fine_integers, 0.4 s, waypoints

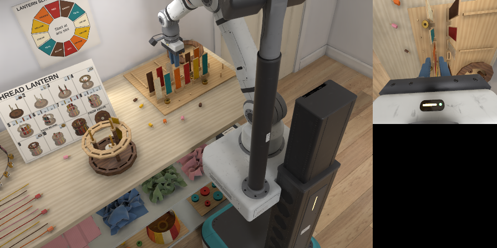R 597 26 177, 0 0 -100, 100 4 0, 21. Base. Camera -519 619 1092, 61 -33 -72, -56 -83 -9
59721,2584,17696,21735,22641,22,2080,0,0,0

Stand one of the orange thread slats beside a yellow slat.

59596,2592,13499,21739,22634,23,2580,0,1,1
